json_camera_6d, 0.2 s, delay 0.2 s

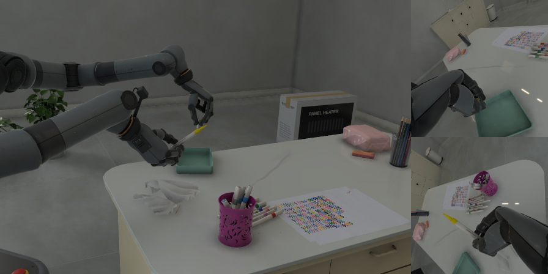R -77 23 1101, 48 1 88, 46 85 -26, 5, tips 17 36 123, 24 57 125, 6 57 124, -13 51 121. L -22 -52 1384, -10 97 21, -98 -6 -18, 0, tips 17 -39 123, 24 -54 124, 6 -56 125, -14 -43 57. Camera 557, 3 -94 -33
{"right": {"position": [-0.077, 0.023, 1.101], "rotation": [0.748, -0.530, -0.400, 0.462, 0.848, -0.259], "gripper": 0.005, "thumb": [0.017, 0.036, 0.123], "index": [0.024, 0.057, 0.125], "middle": [0.006, 0.057, 0.124], "ring": [-0.013, 0.051, 0.121]}, "left": {"position": [-0.022, -0.052, 1.384], "rotation": [0.163, 0.228, -0.960, -0.981, -0.064, -0.181], "gripper": 0.000, "thumb": [0.017, -0.039, 0.123], "index": [0.024, -0.054, 0.124], "middle": [0.006, -0.056, 0.125], "ring": [-0.014, -0.043, 0.057]}}

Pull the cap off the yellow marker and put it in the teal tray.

{"right": {"position": [-0.061, 0.017, 1.108], "rotation": [0.754, -0.306, -0.582, 0.309, 0.946, -0.098], "gripper": 0.000, "thumb": [0.019, 0.045, 0.120], "index": [0.023, 0.050, 0.123], "middle": [0.006, 0.053, 0.122], "ring": [-0.012, 0.051, 0.121]}, "left": {"position": [-0.021, -0.013, 1.433], "rotation": [0.070, 0.357, -0.931, -0.997, 0.048, -0.057], "gripper": 0.000, "thumb": [0.017, -0.046, 0.120], "index": [0.024, -0.052, 0.124], "middle": [0.006, -0.049, 0.122], "ring": [-0.013, -0.043, 0.057]}}
